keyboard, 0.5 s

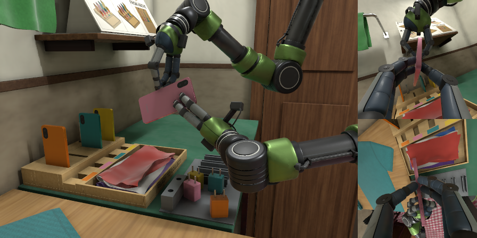R -50 90 702, -24 94 -23, 49 32 81, 1, tips 0 -7 141, 12 9 144, -12 13 145. L 10 126 655, -65 -49 58, 44 37 82, 2, tips 0 10 144, 12 -9 146, -12 -9 146. Base. Camera 350, 0 25 97, 100 1 0

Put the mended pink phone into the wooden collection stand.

R> d57 f33 w55 i10 q2 j7 z15 thumb 0 -11 5 index 0 7 3 middle 0 8 3 L> a2 w1 q1 l2 x2
